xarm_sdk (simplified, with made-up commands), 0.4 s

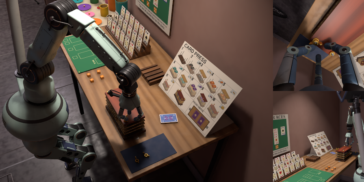R 269 -394 151, 0 0 -100, 98 18 0, 31, tips 0 -18 144, 23 13 146, -23 13 147. Base. Camera -50 -1092 1079, 32 63 -71, 89 -45 0
arm.set_servo_cartesian([268.8, -393.7, 150.5, 179.9, -0.2, 100.4])
arm.set_gripper_position(185)
arm.move_thumb(0.0, -18.4, 143.8)
arm.move_index(22.5, 13.3, 146.3)
arm.move_middle(-22.6, 12.8, 146.6)
base.move(0.0, 0.0, 0.0)

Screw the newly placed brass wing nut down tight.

arm.set_servo_cartesian([251.1, -382.2, 145.6, 180.0, -0.3, 100.4])
arm.set_gripper_position(236)
arm.move_thumb(0.0, -31.2, 148.5)
arm.move_index(22.6, 13.4, 146.3)
arm.move_middle(-22.0, 13.0, 146.5)
base.move(0.0, -0.2, 0.0)
